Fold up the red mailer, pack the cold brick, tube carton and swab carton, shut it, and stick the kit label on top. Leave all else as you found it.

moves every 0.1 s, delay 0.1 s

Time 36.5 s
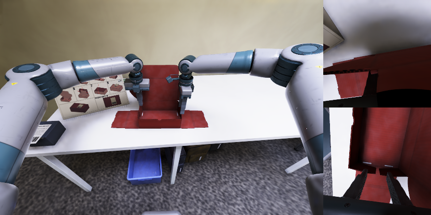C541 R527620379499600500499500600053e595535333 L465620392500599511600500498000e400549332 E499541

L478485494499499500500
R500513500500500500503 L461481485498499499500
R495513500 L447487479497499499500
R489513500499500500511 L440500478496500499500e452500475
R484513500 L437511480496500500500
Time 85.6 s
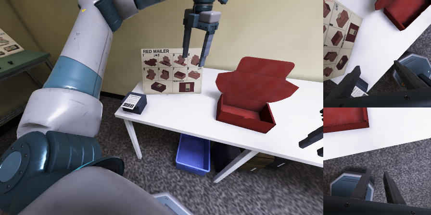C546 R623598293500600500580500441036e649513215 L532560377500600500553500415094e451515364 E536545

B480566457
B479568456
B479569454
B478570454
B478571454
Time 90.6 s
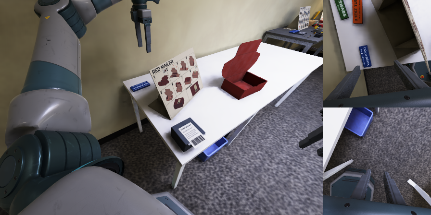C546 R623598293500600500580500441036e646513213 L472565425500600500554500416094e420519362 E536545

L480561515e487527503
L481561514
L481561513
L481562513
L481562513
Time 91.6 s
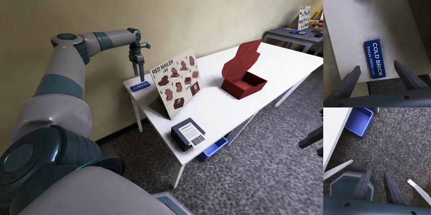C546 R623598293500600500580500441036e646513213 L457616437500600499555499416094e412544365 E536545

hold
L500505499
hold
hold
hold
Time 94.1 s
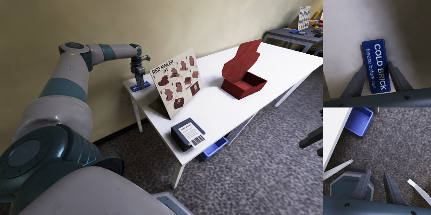C546 R623598293500600500580500441036e646513213 L456636437500600500558500418057e412551366 E536545

hold
L500499498500500500492
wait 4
L500476499
L501454498e500480498
L504435497
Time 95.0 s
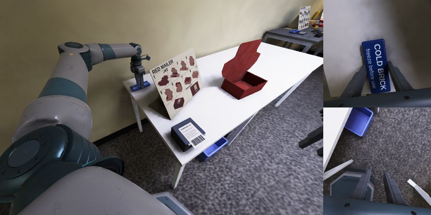C546 R623598293500600500580500441036e646513213 L456633437500600500558500418057e412551365 E536545

L508430494
L511430492
L515432491
L517433490500501500500e511473500
L518434489e513473500
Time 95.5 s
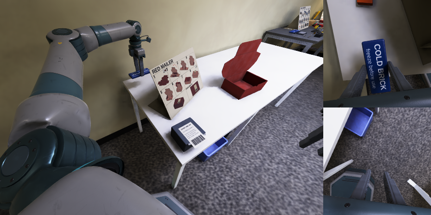C546 R623598293500600500580500441036e646513213 L460605435501600500558500418057e411540364 E536545

L518433489500502500500e517472501
L518434488e520471501
L519434489e523470500
L519434488500501501500e525469499
L521435487e527470499
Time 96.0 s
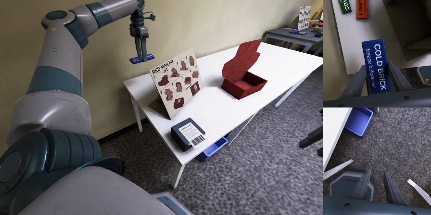C546 R623598293500600500580500441036e646513213 L468577431501600500556500417057e417528364 E536545

L525437485500502500500e529470498
L533445481
L541454477
L550468473500501501500
L556479470e533484499
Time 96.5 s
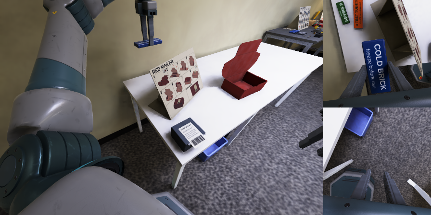C546 R623598293500600500580500441036e646513213 L481554424500600500555500416057e427516363 E536545

L559490468500502500500e532488501
L559496467e531491501
L560500467500502499500e532494501
L560502467e536495501
L560505468e538496501
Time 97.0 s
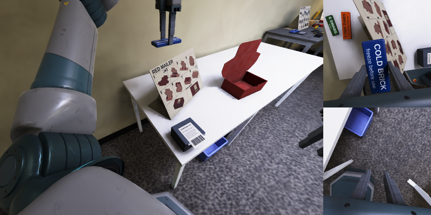C546 R623598293500600500580500441036e646513213 L506551411500600501553501415057e440510363 E536545

L559508468500501500500e539498501
L558512468500502500500e540500501
L555514470e539502500
L538511478e528503500
L520505488e517503500
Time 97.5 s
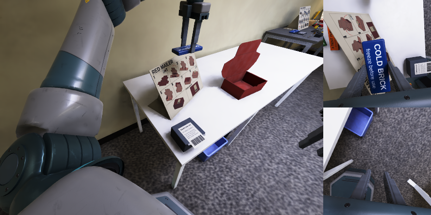C546 R623599293500600500580500441036e646513213 L531556399499600501551501414057e455509363 E536545

Le506502500
hold
hold
hold
L499499499
hold
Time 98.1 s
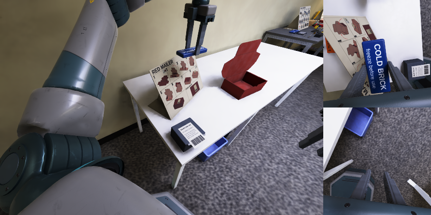C546 R623599293500600500580500441036e646513213 L534557397500600500551500414057e458509363 E536545

L498499499
hold
L498499499
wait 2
B501499500
B505494500
B510487501
B516479501
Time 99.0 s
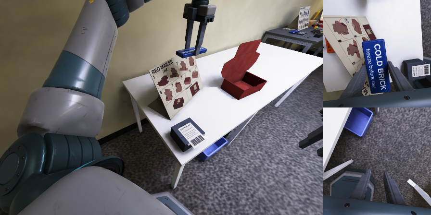C546 R623598293501600500580500441036e647513213 L534557397500600500551500414057e459509363 E536545

B522472501
B527467502
L501499499 B530462503
B534457503
B537453503
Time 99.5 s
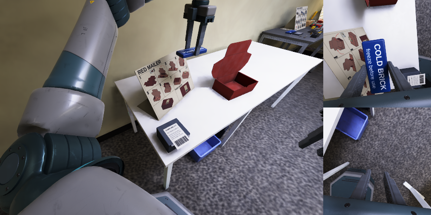C546 R623599293500600500580500440036e646513213 L534557397500600500551500414057e458509363 E536545

B540450502
B541447502
B543445503
B543445503
B543446503
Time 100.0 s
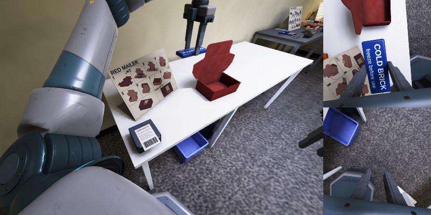C546 R623599293500600500580500441036e646513213 L534558397500600500551500414057e458510363 E536545

B541448503
B540450503
B537453503
B534456503
B530461502
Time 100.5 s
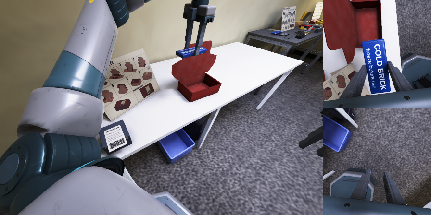C546 R623599293500600500580500441036e645513213 L534557397500600500551501414057e457509363 E536545

B526467501
B521474501
B516480501
B511486501
hold
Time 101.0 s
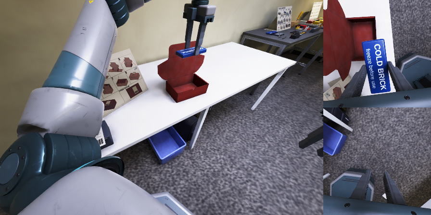C546 R622599293500600500580500441036e645513213 L533557397499600500551501414057e457509363 E536545

hold
hold
hold
hold
hold
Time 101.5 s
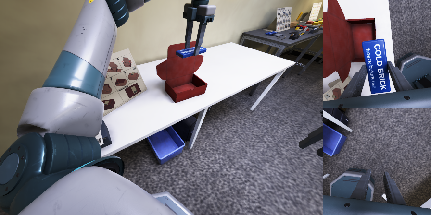C546 R623598293500600500580500441036e646513213 L534557397500600500551500414057e458509363 E536545

hold
hold
L502517510500501500500
L506537522500503500500
L510553530500504500500
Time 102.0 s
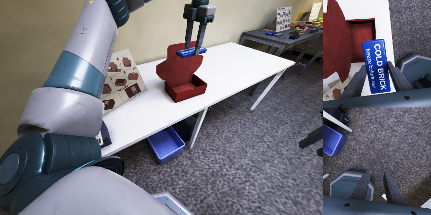C546 R623598293500600500580500441036e646513213 L534558398500600501551501414057e458510363 E536545

L511557533500505500500e520532510
L510556532501504499500e521532510
L509555532501504499500e522532508
L508556531501504499500e523535507
L507558529e524536506
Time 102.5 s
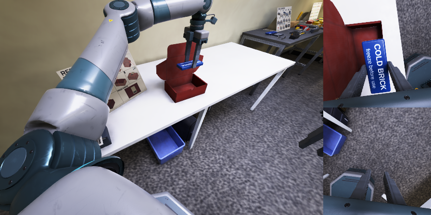C546 R623598293500600500580500441036e646513213 L538582411500600500546500411057e465523368 E536545

L504561525501502500500e519537505
L500559519e513535505
L498542511
L498521505
hold
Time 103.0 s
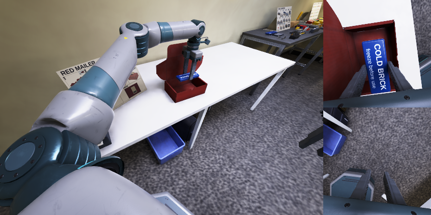C546 R623598293500600500580500441036e646513212 L540607421500600500543500410057e472537370 E536545

hold
hold
hold
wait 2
L500498498
hold
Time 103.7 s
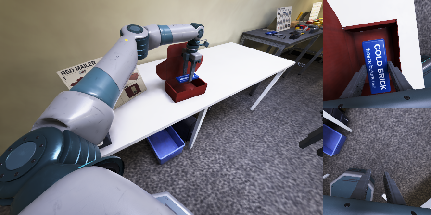C546 R623598293500600500580500441036e646513213 L540608422500600500543500410057e472538370 E536545

L500498499
hold
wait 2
L499514499
L499530498
L499543498
